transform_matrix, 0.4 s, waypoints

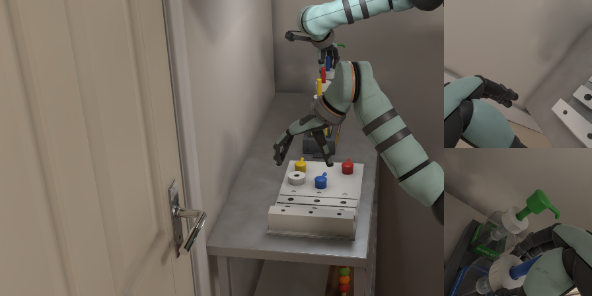R 609 -321 150, 0 0 -100, -21 -98 0, 36, tips 12 15 104, 20 63 105, 6 63 105. L 490 292 191, 0 1 -100, -100 -9 0, 81, tips 13 10 103, 18 -89 104, 3 -89 105. Base. Camera 121 1466 828, 38 -81 -44, -92 -39 -7
right matrix: 0.979 -0.206 -0.002 0.609 -0.206 -0.979 -0.001 -0.321 -0.002 0.002 -1.000 0.150; gripper: 0.036; thumb: 0.012 0.015 0.104; index: 0.020 0.063 0.105; middle: 0.006 0.063 0.105
left matrix: 0.087 -0.996 -0.003 0.490 -0.996 -0.087 0.006 0.292 -0.006 0.003 -1.000 0.191; gripper: 0.081; thumb: 0.013 0.010 0.103; index: 0.018 -0.089 0.104; middle: 0.003 -0.089 0.105
base: 0.000 0.000 0.000

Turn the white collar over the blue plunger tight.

right matrix: 0.998 -0.064 0.004 0.610 -0.064 -0.998 0.000 -0.321 0.004 0.000 -1.000 0.150; gripper: 0.041; thumb: 0.012 0.012 0.104; index: 0.020 0.065 0.105; middle: 0.006 0.065 0.105
left matrix: 0.087 -0.996 -0.004 0.490 -0.996 -0.087 0.007 0.293 -0.007 0.004 -1.000 0.190
